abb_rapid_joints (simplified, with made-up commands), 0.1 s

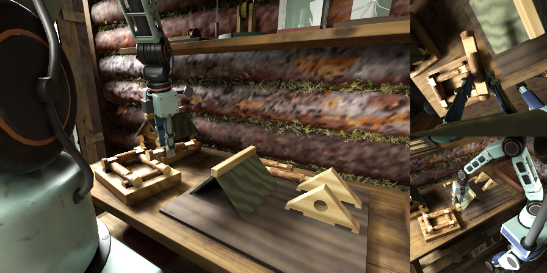R joints -36 27 -7 114 7 28 42, 463 251 160, 18 10 -98, -30 -94 -16, 33. Torso joints 404. Base. Camera 3 -214 391, 78 55 -29, 57 -82 -1
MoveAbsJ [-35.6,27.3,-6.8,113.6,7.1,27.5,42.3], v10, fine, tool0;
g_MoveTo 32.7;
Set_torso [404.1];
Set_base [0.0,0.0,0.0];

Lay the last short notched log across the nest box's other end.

MoveAbsJ [-39.7,29.6,-5.1,112.8,6.2,25.3,43.0], v300, fine, tool0;
g_MoveTo 0.1;
Set_base [-0.2,-0.2,0.0];
